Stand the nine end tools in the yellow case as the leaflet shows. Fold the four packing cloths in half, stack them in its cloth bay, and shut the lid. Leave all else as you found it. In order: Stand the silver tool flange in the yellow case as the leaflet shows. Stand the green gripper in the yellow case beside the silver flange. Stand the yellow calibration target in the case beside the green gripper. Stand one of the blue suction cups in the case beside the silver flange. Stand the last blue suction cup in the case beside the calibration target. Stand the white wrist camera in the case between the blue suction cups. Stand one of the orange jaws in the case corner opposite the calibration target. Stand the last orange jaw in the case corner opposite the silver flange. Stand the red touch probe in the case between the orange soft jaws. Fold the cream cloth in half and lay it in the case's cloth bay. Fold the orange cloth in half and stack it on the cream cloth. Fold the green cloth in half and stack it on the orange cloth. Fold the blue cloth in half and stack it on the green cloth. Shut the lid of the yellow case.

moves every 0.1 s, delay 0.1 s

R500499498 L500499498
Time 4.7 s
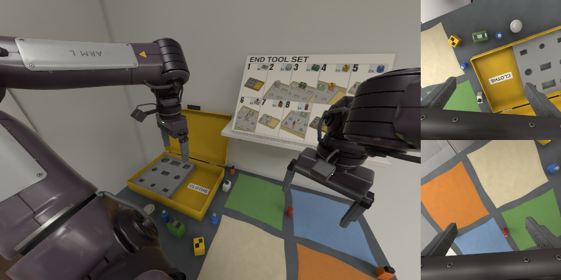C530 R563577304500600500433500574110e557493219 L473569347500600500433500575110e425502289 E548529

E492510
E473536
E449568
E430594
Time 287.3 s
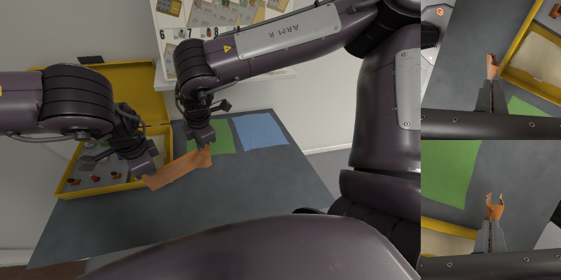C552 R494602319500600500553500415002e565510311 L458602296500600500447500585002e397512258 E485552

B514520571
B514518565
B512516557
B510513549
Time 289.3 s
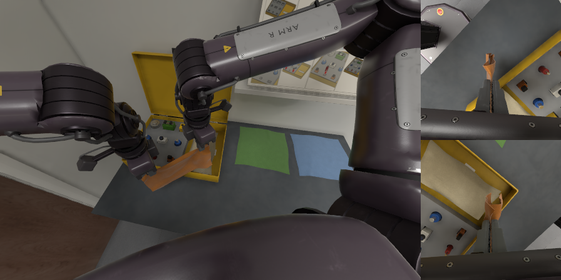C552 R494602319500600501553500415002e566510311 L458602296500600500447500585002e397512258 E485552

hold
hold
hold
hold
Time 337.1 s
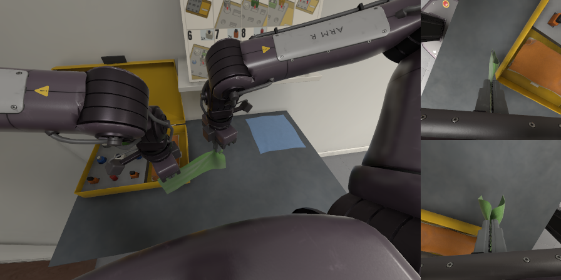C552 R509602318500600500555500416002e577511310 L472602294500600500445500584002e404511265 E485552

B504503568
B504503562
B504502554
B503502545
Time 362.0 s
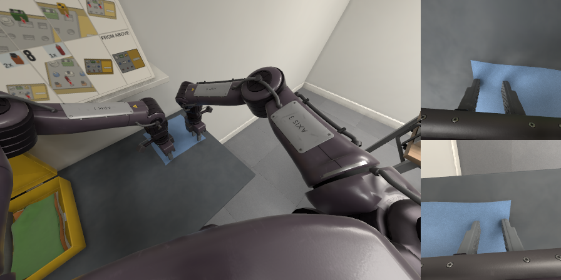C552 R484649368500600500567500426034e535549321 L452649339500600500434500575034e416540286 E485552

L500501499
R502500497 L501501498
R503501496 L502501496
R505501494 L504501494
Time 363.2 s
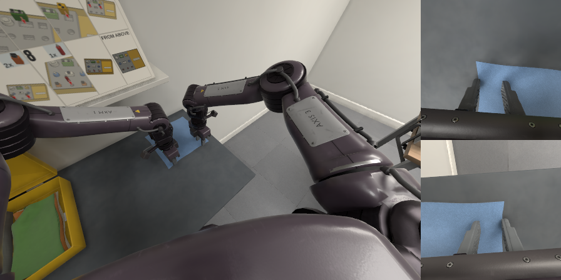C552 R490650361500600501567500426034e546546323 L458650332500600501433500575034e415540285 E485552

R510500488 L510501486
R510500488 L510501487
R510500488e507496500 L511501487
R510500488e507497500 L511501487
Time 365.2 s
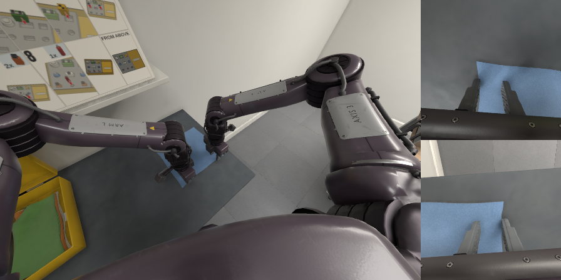C552 R508650339500600500567500426034e570542322 L476650311500600501433500574034e418542287 E485552

R501500498
R500497498 L501498497
R500494499 L501495497
R499490501 L499490499
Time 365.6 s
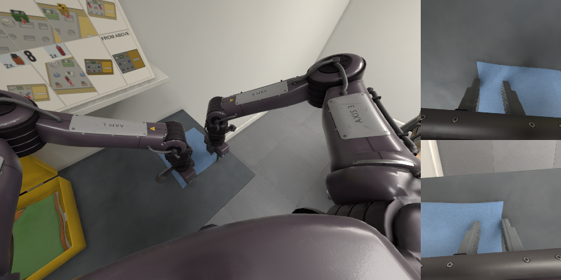C552 R509650339500600500567500426034e571542322 L477650310500600500433500575034e418541287 E485552

R498486502 L497487501
R495485503 L496486504
R494487504 L495487505
R497492504e494494500 L497492503
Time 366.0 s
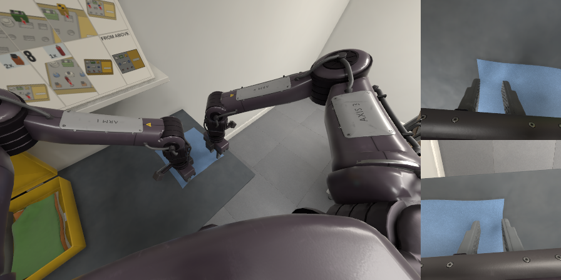C552 R508645340500600500567500426034e571540321 L476645311500600500433500575034e416539286 E485552

R499497501 L499497501
hold
hold
hold
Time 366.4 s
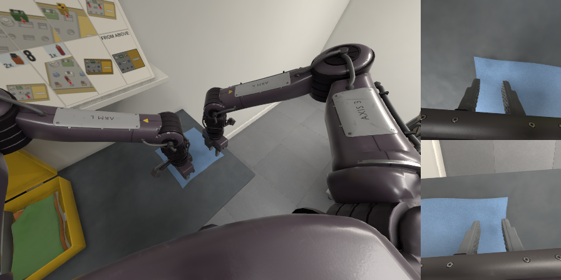C552 R507643341500600500567500426034e570538321 L475643312500600500433500575034e416538286 E485552

hold
R499499499 L499500499
R498499499
L499500499
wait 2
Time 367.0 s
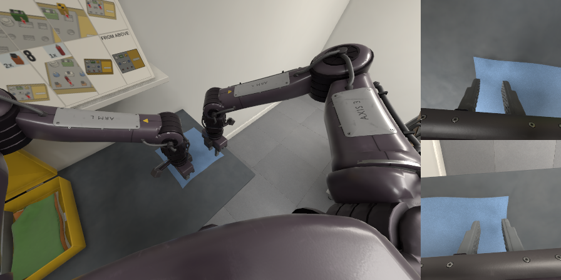C552 R507642341500600500567500426034e569538321 L475643312500600500433500575034e416538286 E485552

hold
R498499502500500500508 L497497502500500500508e502496500
R495497505 L494495505
R491496509 L491495509
R487495512500501500500 L487495513
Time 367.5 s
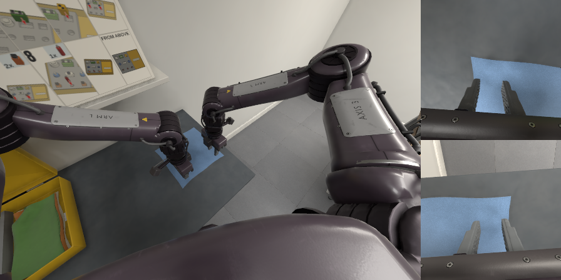C552 R506642342500600500567500426039e568538322 L473642314500600500433500575034e415536285 E485552

R484496516 L484496516
R483497518 L483497518
R483500519 L482500519
R484503518 L483503518
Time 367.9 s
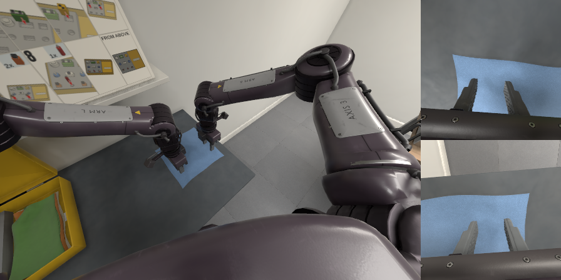C552 R500641348500600500566500425042e561539323 L468641320500600500433500575042e413536284 E485552

R486505516500499500500 L486506515
R489506512 L490506512
R493505508 L493505507
R496503504 L496503504
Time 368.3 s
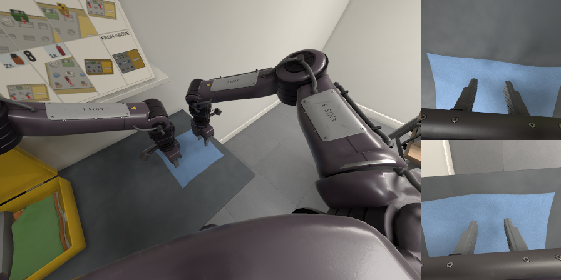C552 R493643357500600499567499426042e552541323 L461643328500600500433500575042e413537284 E485552

R498501501 Le504499502
R500500500 L500500499
hold
hold
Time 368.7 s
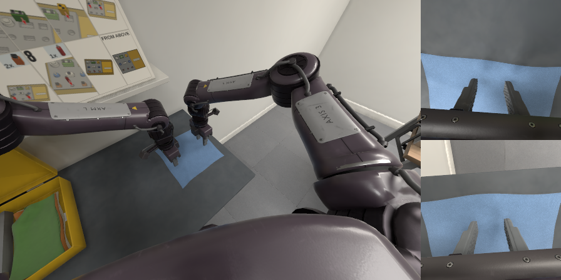C552 R492644358500600500567500426042e550542323 L460644329500600500433500575042e413537284 E485552

hold
hold
R501499499
hold
R501499499
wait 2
R502500500 L501500500500499500500
R503500501 L501501500
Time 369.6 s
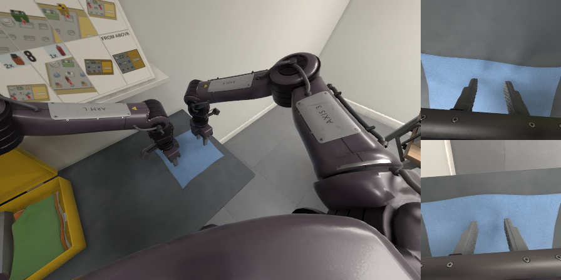C552 R492644358500600500567500426042e550542323 L460644329500600500433500575042e413537284 E485552

R504502502 L501502500
R505503503 L501503501
R505504503 L502505501
R504505503 L502506501
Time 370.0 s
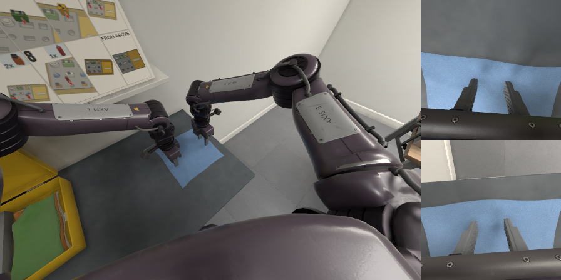C552 R494646360500600500567500425042e550543323 L460646330500600500433500574042e414538285 E485552

R503506502 L501507500
R501507500 L500507499
R500506499 L500506499
R500505499 L500504499
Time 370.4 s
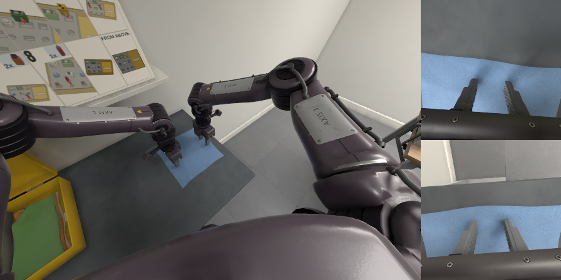C552 R495648361500600500567500426042e550545323 L460649330500600500433500574042e415540285 E485552

R501503499 L500503499
R501502499
hold
hold
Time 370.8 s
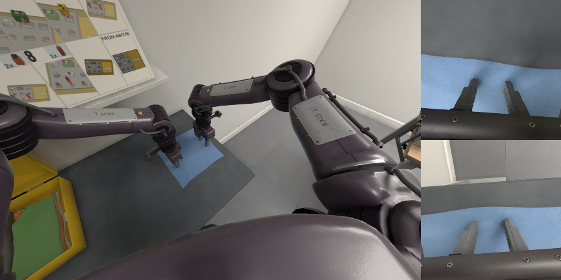C552 R495650361500600500567500426042e550546323 L460650330500600500433500574042e415541286 E485552

hold
L500501499
R501500499500500500495 L500501499500500500494
hold
R501500499500500500495
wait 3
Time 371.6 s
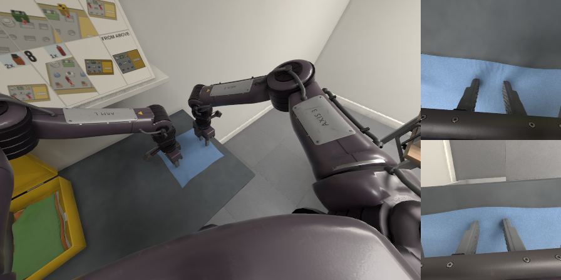C552 R495650361500600500567500426037e550546323 L460650331500600500433500574037e415541286 E485552

R500500499500500500494 L500501499500500500495
hold
R500500499500500500495 L500501499500500500494
hold
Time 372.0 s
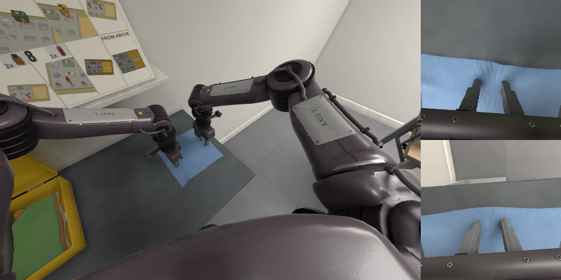C552 R495650361500600500567500426027e550546323 L460650331500600500433500574027e415541286 E485552

R500500499500500500495 L500501499500500500494
hold
R501500499500500500495 L500501499500500500495
hold
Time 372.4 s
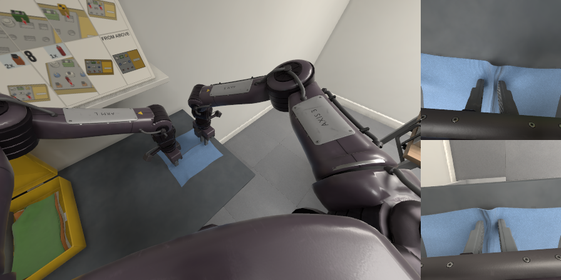C552 R495650361500600500567500426017e550546323 L460650331500600500433500574017e415541286 E485552

R501500499500500500494 L501501499500500500494
hold
hold
R500500499500500500494 L500501499500500500494
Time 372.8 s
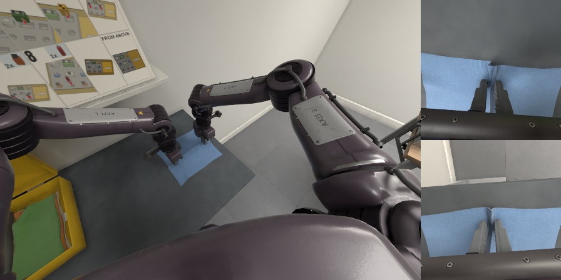C552 R495650361500600500567500426011e550546323 L460650331500600500433500574012e415541286 E485552

R500500499500500500494 L500501499500500500494
hold
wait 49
R500498499 L501498498500501500500
R500495499501500500500 L501495497500502500500
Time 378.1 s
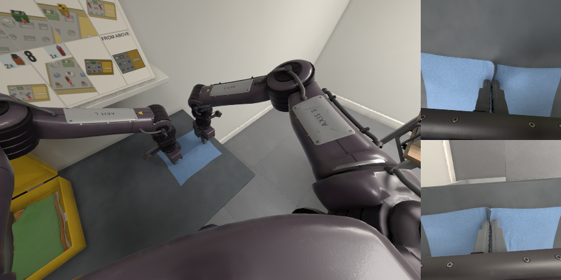C552 R495650361500600500567500426003e550546323 L460650331500600500433500574002e415541286 E485552

R501490498 L501490498
R501486497 L501486498
R501483497e500491499 L501484497
R501482497e500490499 L501482497
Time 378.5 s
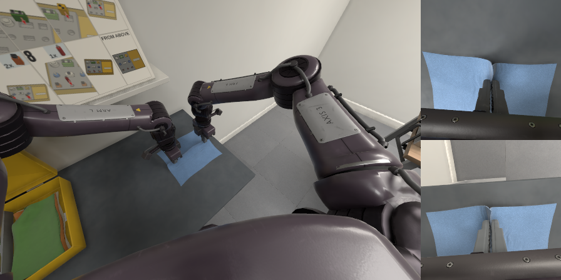C552 R495646360500600500567500426003e551544323 L461646330500600500434500575002e414539285 E485552

R502481497e502488498 L502481497
R503481497 L502482497e502489498
R503482497 L502482497
R502482497 L502481497
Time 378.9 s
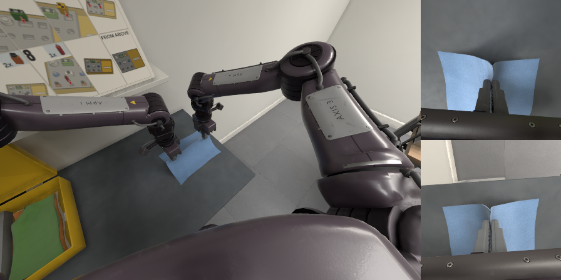C552 R496637360500600501567500425003e553538322 L462637329500600500434500575002e414534283 E485552

R502482496 L502482496
R502481496 L502482496
R502482495 L502482495
R503482494 L502482494
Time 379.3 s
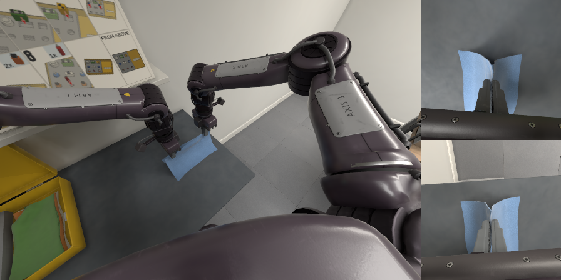C552 R496629359500600501567501425003e556533321 L462630328500600500434500575002e413530282 E485552

R503482493 L503482494
R503483493 L504483493
R504484492 L504483492
R504484491500501500500 L504485491
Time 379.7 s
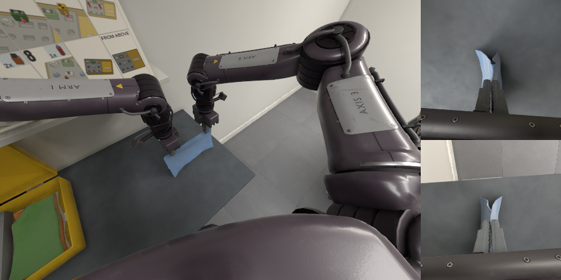C552 R498623356500600500567500426003e559529320 L464623326500600500434500575002e412526280 E485552

R505485489 L503485490
R505485488 L504485489
R505486488e505488495 L504486489500501500500e501491496
R505486487500501500500e503483493 L504487488
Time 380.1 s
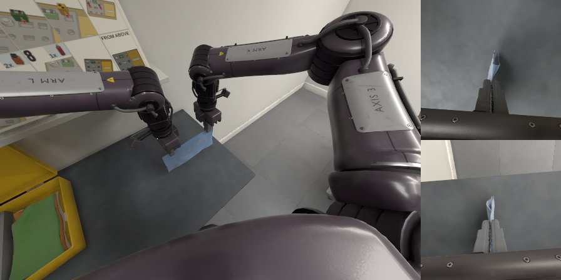C552 R500616352500600501566501425003e563526319 L465616321500600500434500575002e410523278 E485552

R505487486 L504487487
R505488486 L504487487500501500500e502489495
R505489485499501500500 L504489487e504484493
R505489485 L504490486499501500500e503487494
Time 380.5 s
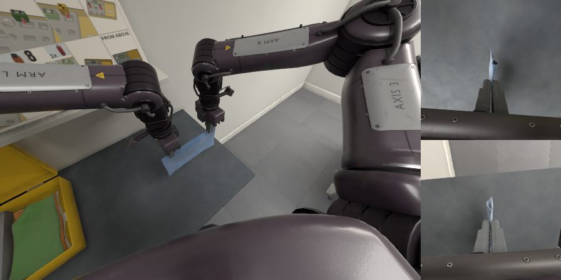C552 R502611347500600501565501424003e567520316 L467611317500600500435500576002e410518275 E485552

R506490485500501500500e506491494 L504490486500501500500
R505490484e505487492 L504490486500501500500
R505491483500501500500e505490493 L504491484500501500500
R505492483500502500500 L504492484500501500500
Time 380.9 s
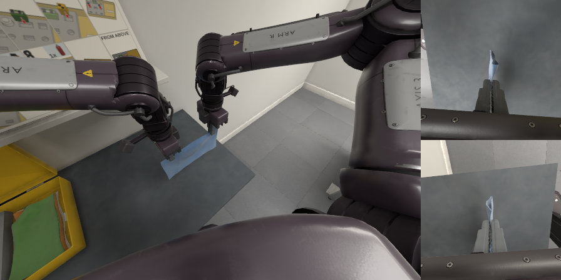C552 R504606340500600500564501423003e571516313 L469606311500600500436500577002e410514272 E485552

R506494483 L505494484500501500500
R506495482500501500500 L505495484500502500500
R505495482 L504495483
R505496482500501499500 L504496483
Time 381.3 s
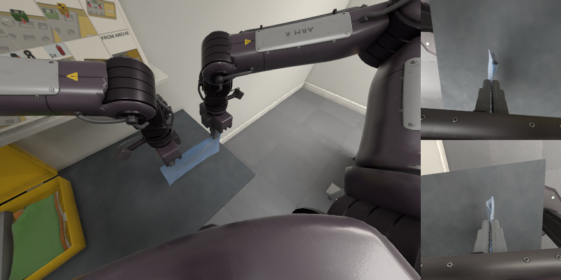C552 R507604332500600501563501422003e575514311 L471603304500600500438500579002e409512270 E485552

R505496482e504493495 L504496483500501500500
R505497482500501500500e504489492 L503497484
R504498484e504492493 L503498485
R504499487e503497497 L503498488
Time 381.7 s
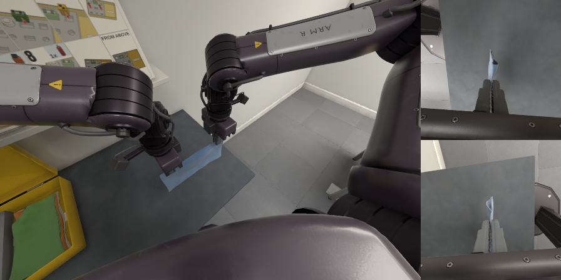C552 R509602325500600501561501421003e578512309 L473602297500600500439500579002e408511269 E485552

R502499491499501500500 L502499491499501500500
R501499494 L501500494
hold
R500499498
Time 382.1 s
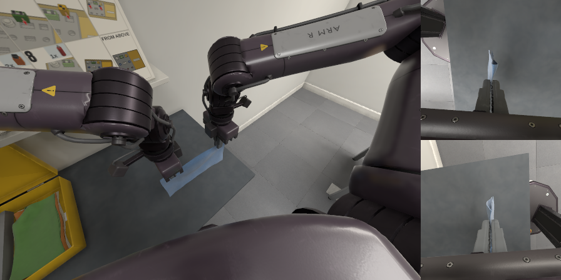C552 R510603322500600500561500420003e580511308 L473602294500600499440500580002e407511268 E485552

hold
hold
hold
hold
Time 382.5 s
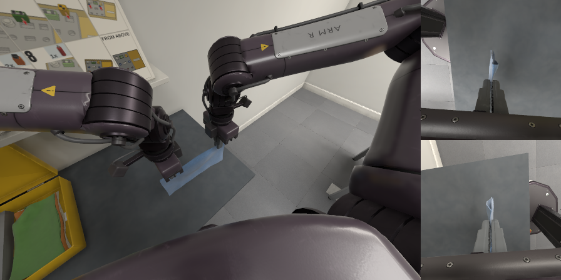C552 R510602322500600500561500420003e580511308 L473602294500600499440500580002e407511268 E485552

L500499499501500500500
hold
hold
hold
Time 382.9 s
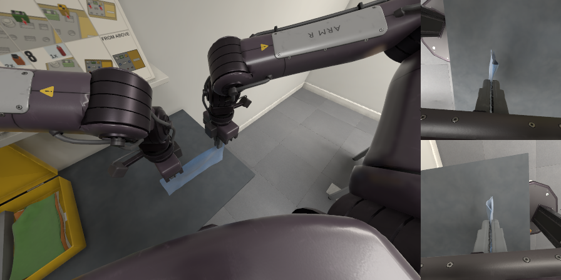C552 R510602322500600500561500420003e580511308 L473602294500600500440500580002e407511268 E485552

hold
hold
hold
hold
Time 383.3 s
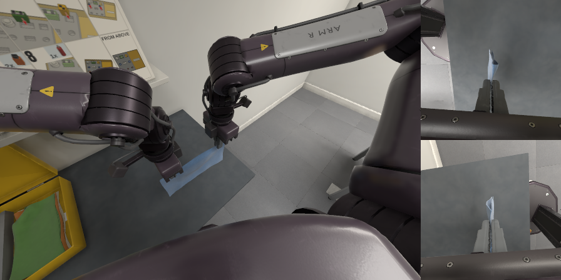C552 R510602322500600500561500420003e580511308 L473602294500600500440500580002e407511268 E485552

hold
hold
hold
hold
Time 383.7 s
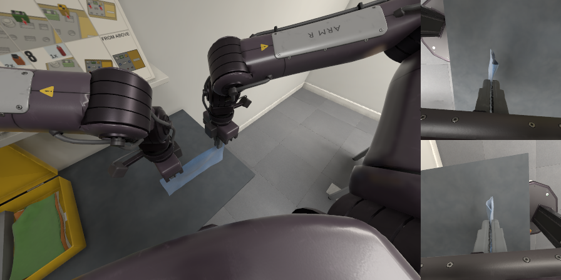C552 R510602322500600500561500420003e580511308 L473602294500600500440500580002e407511268 E485552

hold
hold
hold
B500502505
B501506514
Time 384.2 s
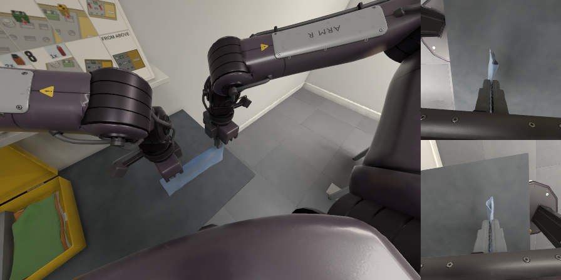C552 R510602322500600500561500420003e580511308 L473602294500600500440500580002e407511268 E485552

B502510525
B502514535
B502518545
B502522553
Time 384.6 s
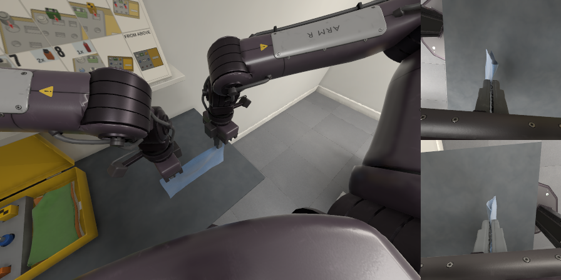C552 R509603322500600500561500420003e582511306 L473602294500600500440500580002e408511270 E485552

B502525560
B502527565
B502528570
B503530575
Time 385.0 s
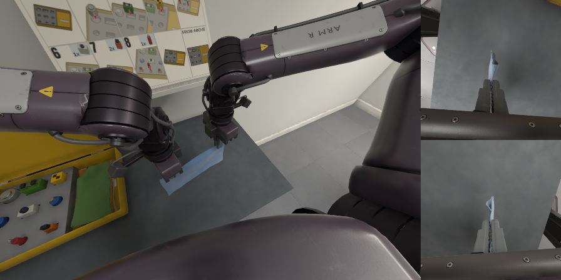C552 R510602322500600500561500420003e584511306 L473602294500600500440500580002e410511271 E485552

B503531578
B503532578
B502532578
B502531577
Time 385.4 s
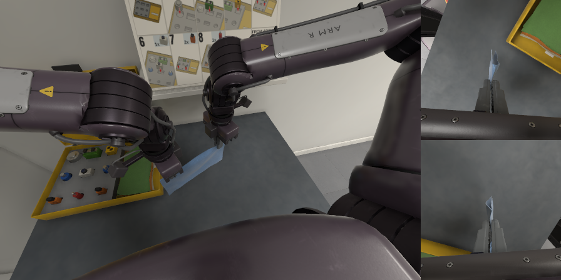C552 R510603322500600500561500420003e584511305 L473602294500600500440500580002e411511271 E485552

B502529573
B502528568
B502526563
L501500499 B503523557
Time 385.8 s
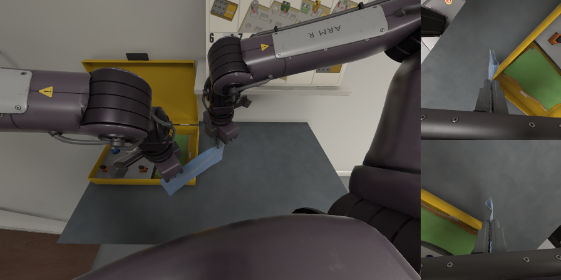C552 R510602322500600500561500420003e584511306 L474602294500600500440500580002e410511271 E485552

B503519549
B502516540
B501512530
B501508520
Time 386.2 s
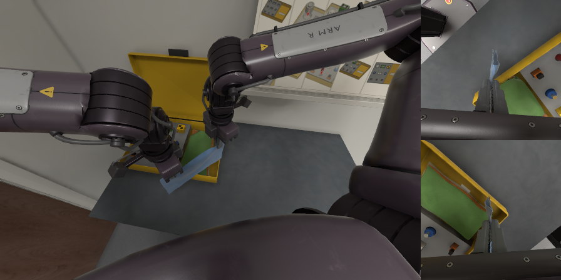C552 R510602322500600500561500420003e581511307 L474602294500600500440500580002e408511268 E485552

B500504510
hold
hold
hold
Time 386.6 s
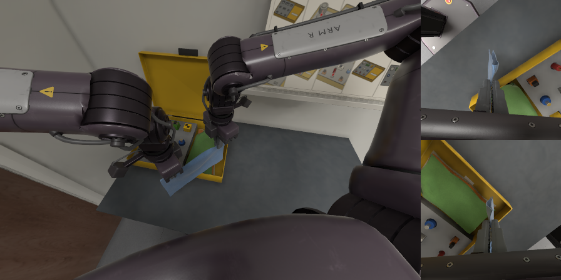C552 R510602322500600500561500420003e580511308 L474602294500600500440500580002e407511268 E485552

hold
hold
hold
hold
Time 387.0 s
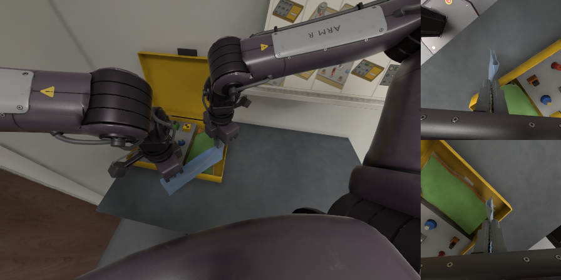C552 R510602322500600500561500420003e580511308 L473602294500600500440500580002e407511268 E485552

hold
R499499503500499500500 L500500501500498500500
R497499508500497500500 L500500504500496500500
R495500514500495499500 L500500508499495499500
R494500519500493498500 L501499511499494499500
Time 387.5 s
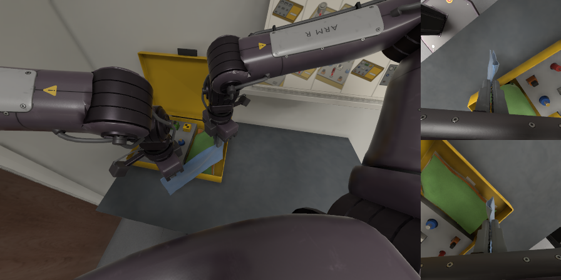C552 R509602324500600500562500422003e579511308 L473602295500600500437500578002e407512269 E485552

R493499523500492498500 L502499513499492499500
R493499525500491498500 L503500514499490499500
R494499526500490498500 L505500515499490498500
R495499526500490497500 L506499515499490498500
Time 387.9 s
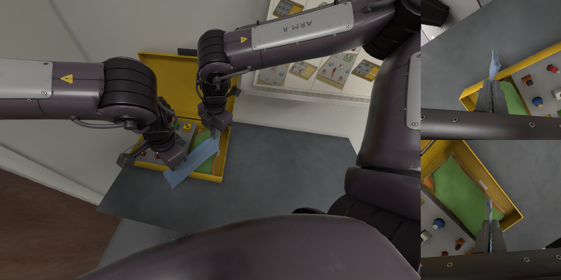C552 R507602332503600499570498428003e572510310 L474602300501600498430502571002e409513271 E485552

R495499525501490497500e475496502 L507499514499490498500
R496499523501490497500 L508500514499490498500
R497499523501490497500 L510500514499490498500
R498500522501490497500 L512500513499490498500
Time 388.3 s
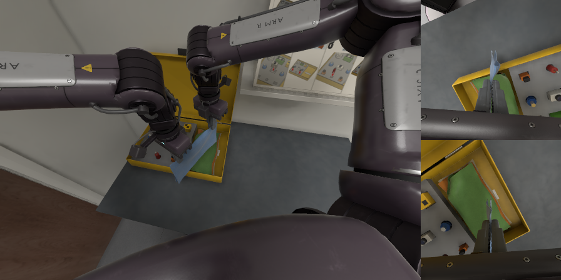C552 R504603344507600500580494440003e562509311 L477603307505600497420506559002e411515274 E485552

R499500521501491496500 L513500513499491497500
R499500520501491496500 L513499513499491497500
R500500519501490497500 L513500513499490497500
R501500519502490497500 L514500512499490498500e512504508
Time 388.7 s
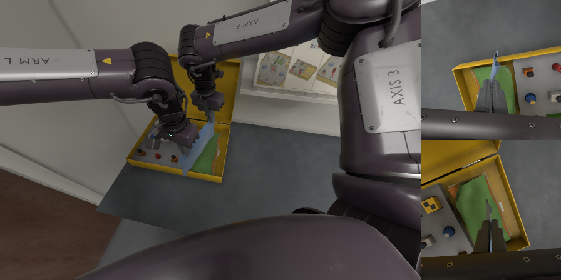C552 R503603355513599502588490454003e553510311 L483603314509599495411510545002e415517278 E485552

R502500518502491496500 L516500512499490497500e513504508
R503500517501491496500 L517501512499491497500
R506501516501492496500 L519502511499491496500
R509503513501493496500 L522503509499492496500
